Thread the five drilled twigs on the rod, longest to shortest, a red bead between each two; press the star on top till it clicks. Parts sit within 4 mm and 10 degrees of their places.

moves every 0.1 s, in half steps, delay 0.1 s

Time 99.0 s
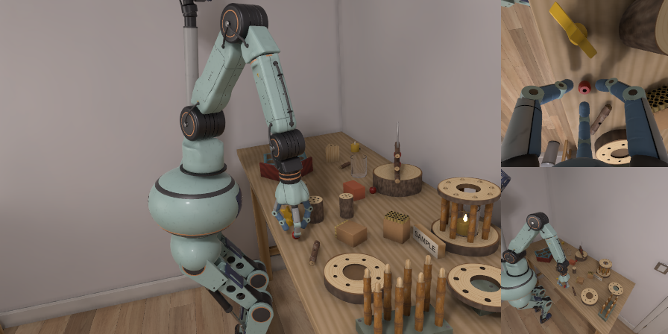C520 R512636485500600500589500455039t500472647i524514647m476514646e494495518

R500510500
R500504500
hold
hold
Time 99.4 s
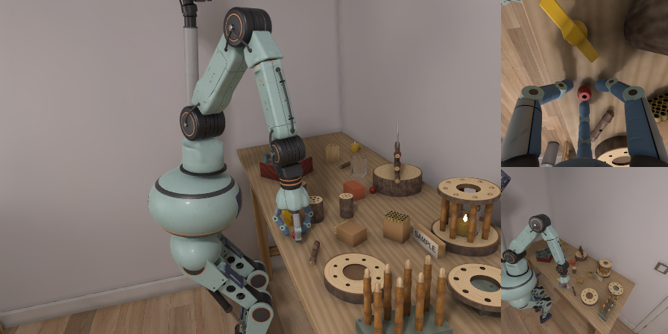C520 R512638485500600500589500455039t500472647i524514647m476514646e494496517

hold
Rt500512500i490494500m510495500
hold
Rt500511500i490494500m510494500
Rt500503499i495497498m504497499
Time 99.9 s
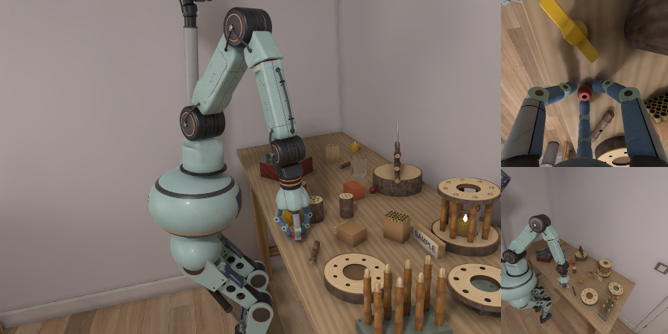C520 R512638485500600500589500455022t500482647i517510647m483510647e494496517

Rt500503498i495497497m504498498
R500500500
Ri496498498
hold
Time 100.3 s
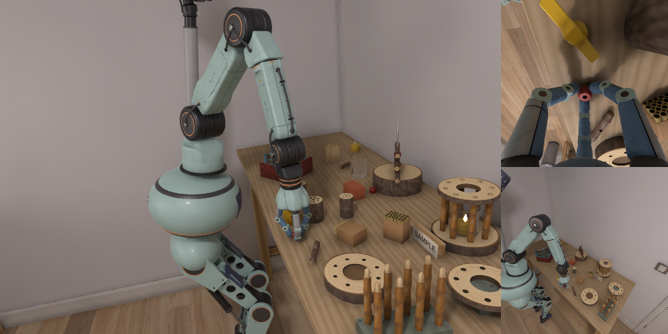C520 R512638485500600500589500455020t500483646i516509647m484509647e494496517

hold
R500488500
R502470501
R508446506
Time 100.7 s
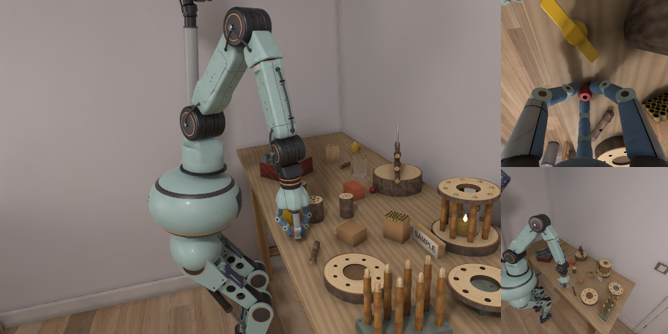C520 R512636485500600500589500455020t500483646i516509647m484510647e493494519

R520428513500502500500
R543430527500504500500
R568438540500504500500
R583448548502506499500
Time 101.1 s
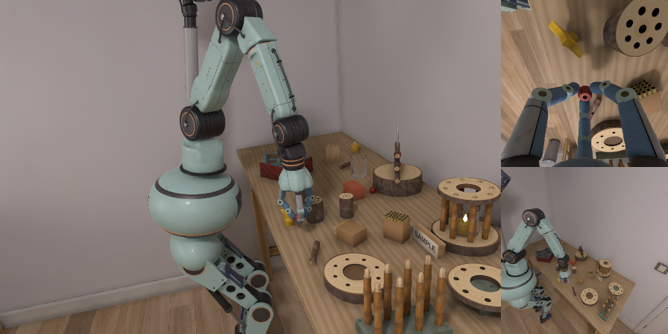C520 R519622489500600499588500453020t500483646i516509647m484510647e489487531

R586452550502506499500
R584452550500506500500
R582452551500506500500
R584454550502506499500
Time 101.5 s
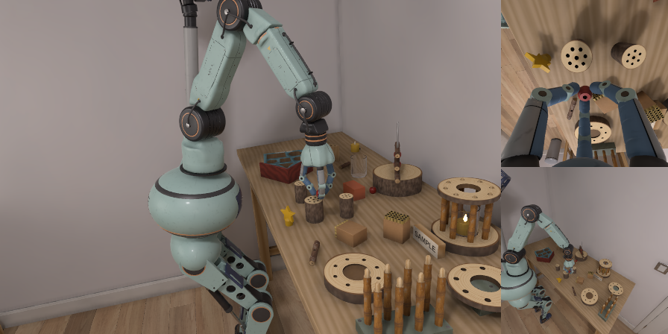C520 R537611500500600499586500449020t500483646i516509647m484510647e491485539

R586454550502504499500
R583454548502504499500
R582452551502506499500
R584454550501506498500
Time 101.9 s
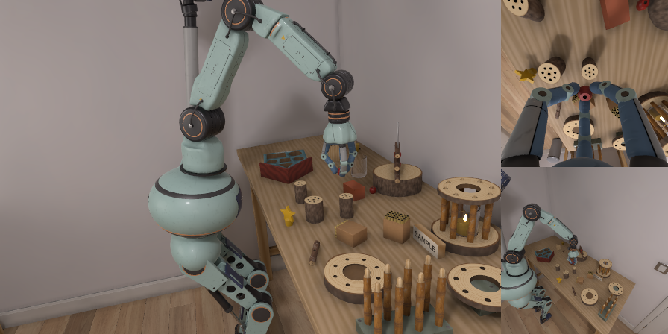C520 R556600511499600500584500446020t500483646i516509647m484510647e494486544

R583454548501504498500
R584452550502504499500
R581454549500506500500
R584454550500506500500
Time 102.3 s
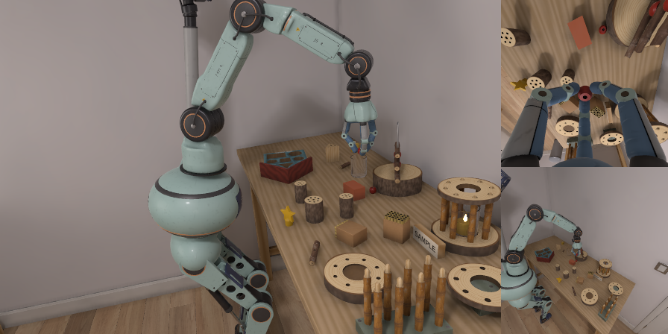C520 R574590522500600500582500442020t500483646i516509647m484510647e501490547

R586454550502506499500t500502499i496499498m504497497
R586454550
R583454548499504498500
R579458548499504498500
